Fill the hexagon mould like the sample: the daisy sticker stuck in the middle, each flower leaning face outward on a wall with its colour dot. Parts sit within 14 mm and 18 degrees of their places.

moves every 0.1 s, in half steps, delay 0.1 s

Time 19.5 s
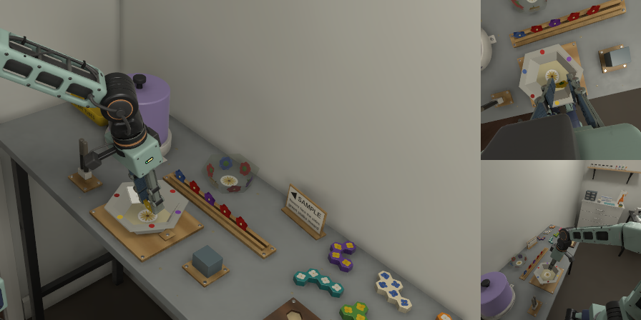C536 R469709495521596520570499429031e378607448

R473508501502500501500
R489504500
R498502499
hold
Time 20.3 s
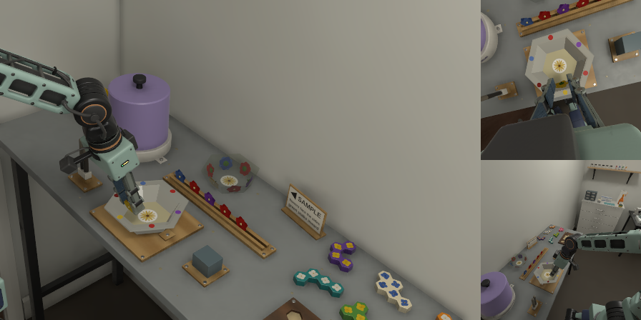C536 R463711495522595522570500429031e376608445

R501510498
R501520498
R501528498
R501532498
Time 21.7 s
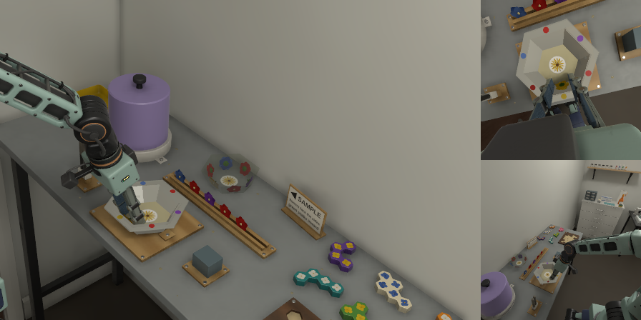C536 R464720495522595522570500429037e379607450

R503474503
R505462504
R514458504500500500503
R547464507498500504500
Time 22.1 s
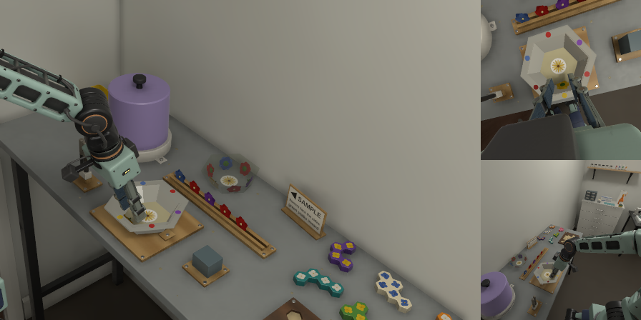C536 R465713495522595522570500429038e378607447

R585478511492500508500
R614492512488500512500
R628498512486500513500
R637500511486500513500
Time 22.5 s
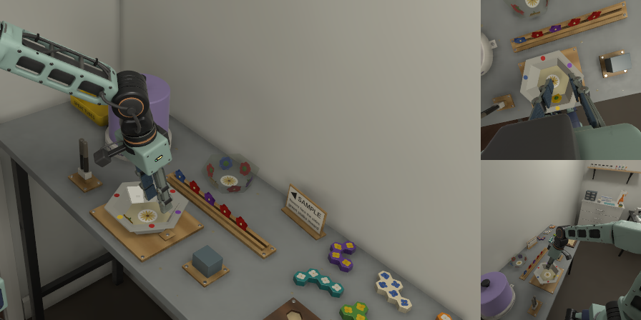C536 R484709498515598516570501428040e397611472

R636502513486500513500
R628508512486500512500
R617514511489500510500
R595514508491500507500
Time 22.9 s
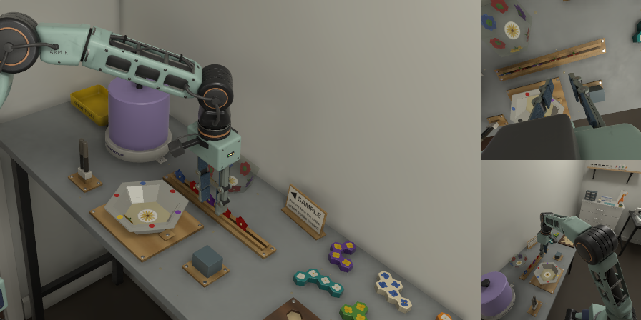C536 R509709500505600506570501429040e420624487

R567514505493500506500
R535508504
R513506501
R503500499
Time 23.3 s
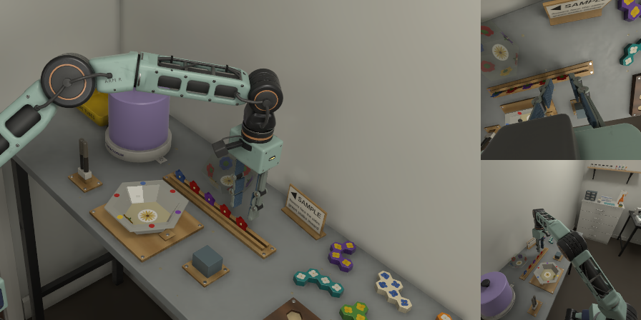C536 R525713501499600500570501429040e438640490

hold
hold
hold
hold
R500512500498500499500
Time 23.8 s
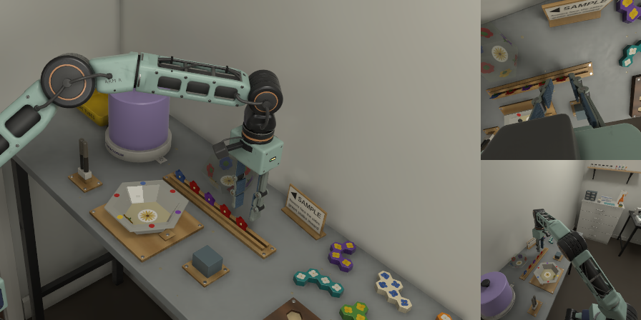C536 R525713501500600501570501429040e438639490

R498524499
R498532499
R500532500
R500528500
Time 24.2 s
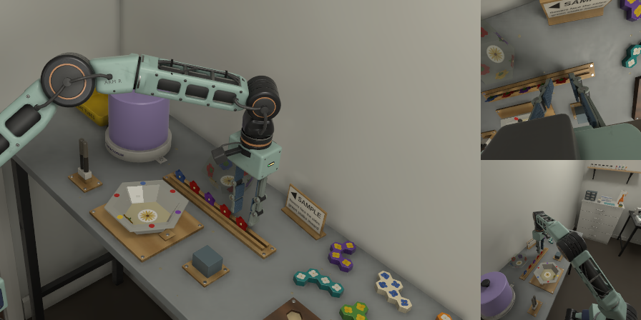C536 R525717501500600500570500429040e437639491

R500518500500500500494
R500508500
hold
hold
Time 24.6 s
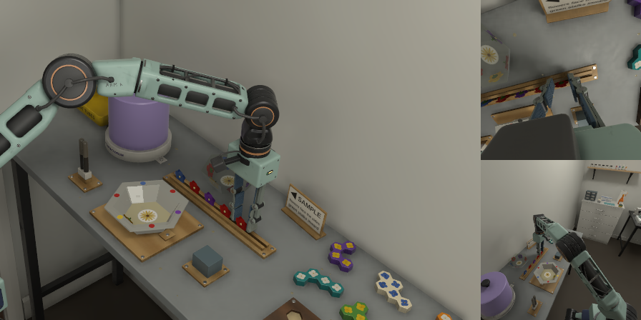C536 R525721501500600500570500429034e438640492

hold
hold
hold
R500500500500500500497
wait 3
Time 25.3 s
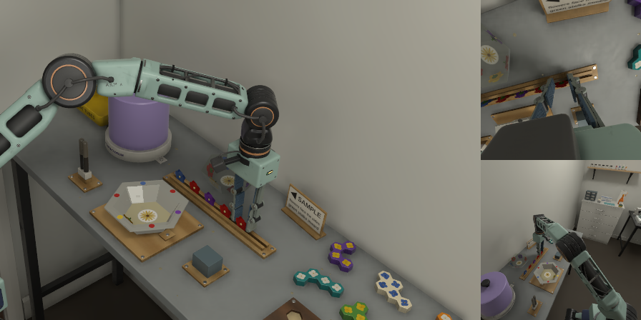C536 R525721501500600500570500429033e438640492

hold
R500484500
R498468499
R490452498
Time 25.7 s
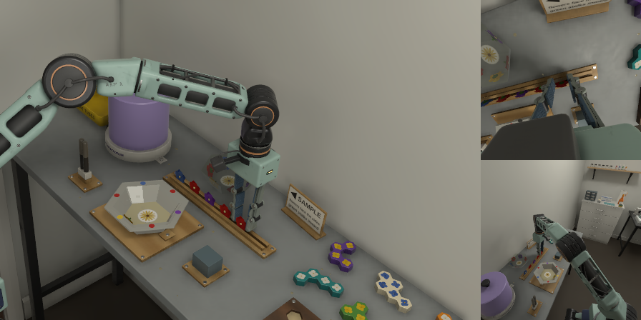C536 R525720501500600500570500429032e437640491

R476446496500496500500e475476498
R437454490506476501500e441442485
R399470482514454502500e414414463
R377484477522434501500
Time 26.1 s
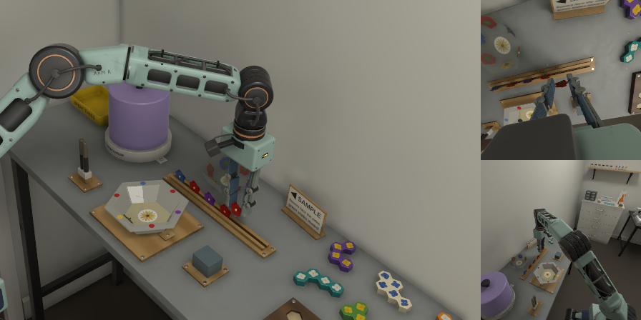C536 R518710500500600502575501434032e430633489

R373496476522420499500
R373504476524416495500
R378508475527418492500
R401510481523432492500
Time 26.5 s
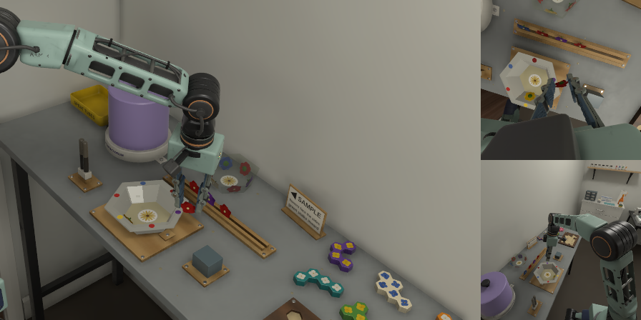C536 R487709494496598521600505492032e404612470

R431510488516450494500
R464508493508472497500
R488504497504488500500
hold
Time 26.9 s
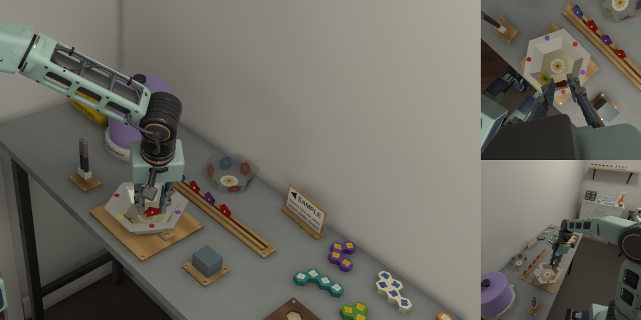C536 R475710492493595529597500524032e398610465

R501502498
hold
hold
hold
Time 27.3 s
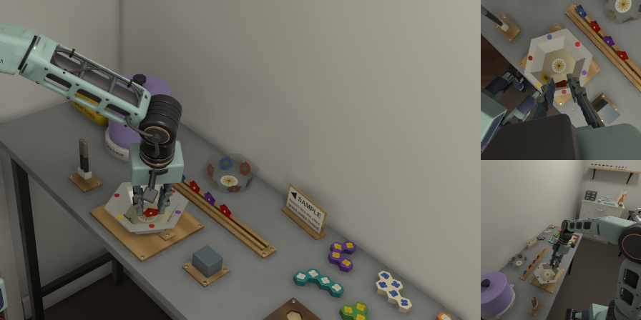C536 R474711492492595530597500525032e399610465

R499510502
R497522501
R498530499
R498530499
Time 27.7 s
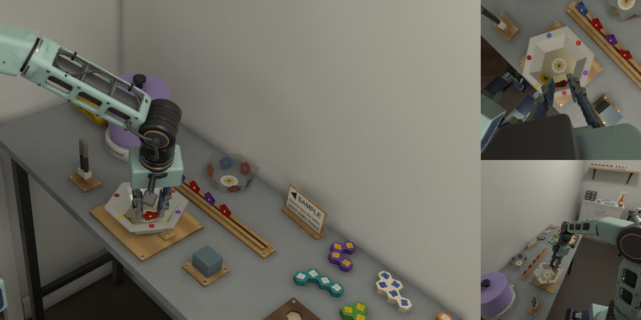C536 R474715492492595530597500525032e400611465

R500526500
R500520500
R500514500
R500508500500502500505
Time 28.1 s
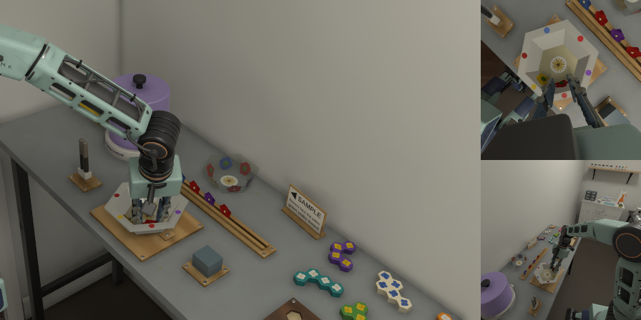C536 R474719492492595530597500525032e402611466

hold
hold
hold
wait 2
R499486502
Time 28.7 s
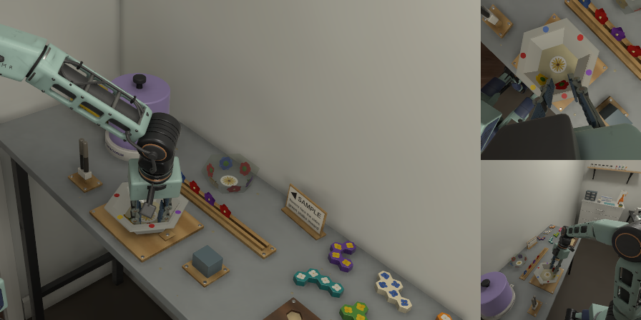C536 R474720492492595530597500524037e402611466

R498474504
R502462505
R510458511497504501503
R542464523491522505500
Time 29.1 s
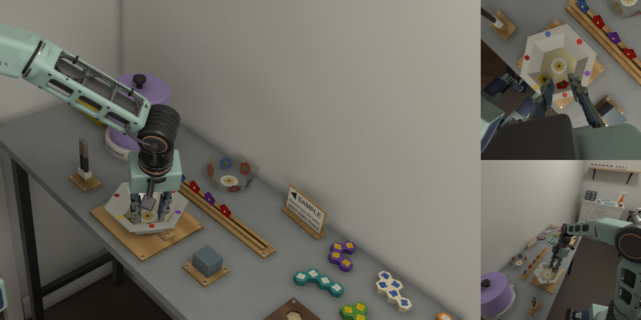C536 R474715492493595530597500524037e400610465

R576478535483544510500
R599492543477564512500
R610500548474578510500
R613508547473584506500e580564591
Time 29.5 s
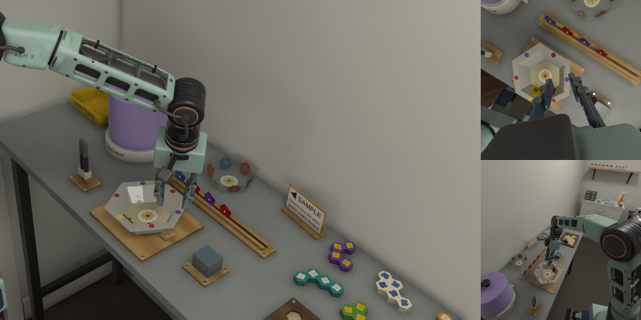C536 R489709499494598520600507494040e409615474

R607512544475584502500
R586514537479570498500
R563514525486552496500
R536508513493530497500
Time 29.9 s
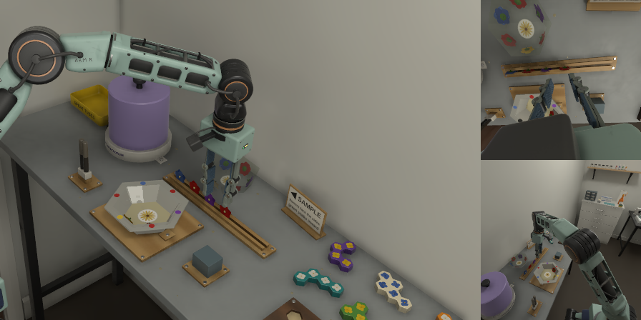C536 R511711508498600503579503438040e426630492

R515506505
hold
hold
hold
